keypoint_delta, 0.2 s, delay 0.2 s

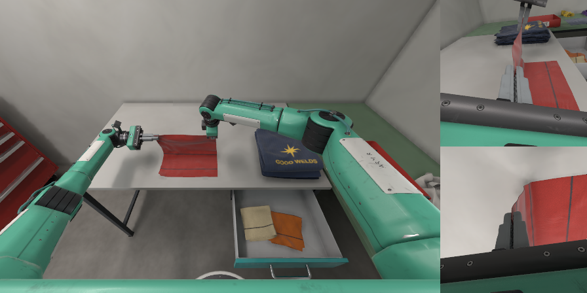R -34 522 586, 0 95 30, 1 30 -95, 2. L -309 525 584, 99 6 11, 9 29 -95, 2. Base. Head 0 45. Camera 1469, 0 71 70, 100 0 0

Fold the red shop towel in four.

R500506503500501499500498508 L500505504498501506499503498 B500500500 E500500
